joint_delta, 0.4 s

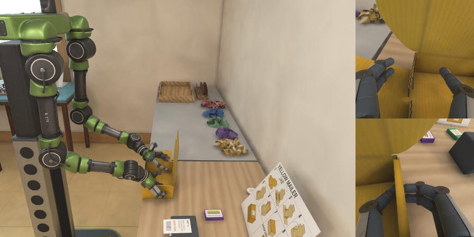R joints -12 -10 85 31 -31 69, 533 -149 853, 70 -27 -66, -15 -96 22, 11, tips 0 -41 148, 12 -12 126, -12 -14 129. L joints -9 -13 83 82 -33 15, 538 105 888, 88 -1 -47, -1 -100 1, 94, tips 0 61 146, 12 -50 148, -12 -50 147. Torso joints 775. Base. Camera 535 -1234 1739, 4 92 -39, 100 -3 3

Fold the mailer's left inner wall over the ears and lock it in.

R493504480491530499489t500510499i500495496m500496498 L650467668266212686517t500504500i500487498m500486499 B500500500
